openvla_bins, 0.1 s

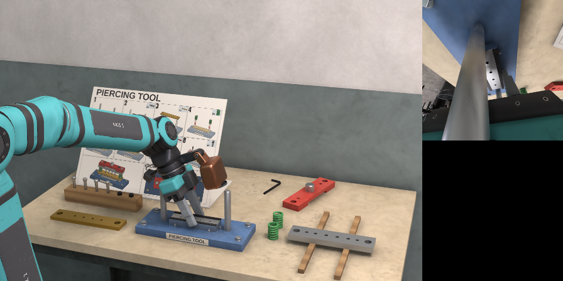R -39 189 1598, 41 89 18, 35 -33 88, 40. Camera 776, -1 -94 -35

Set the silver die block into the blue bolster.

128 129 128 128 128 129 120
